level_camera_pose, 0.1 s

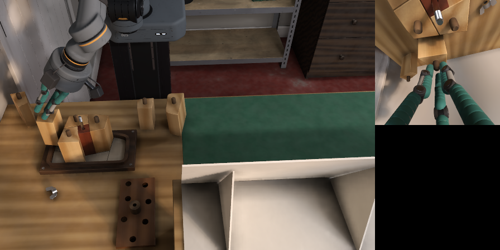R -393 705 724, -58 81 -1, 42 29 -86, 16. Base. Camera 1718, 0 73 69, 100 1 0
R402676431442581499542529414016 B500500500

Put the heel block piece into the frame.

R404679431442581499540528413000
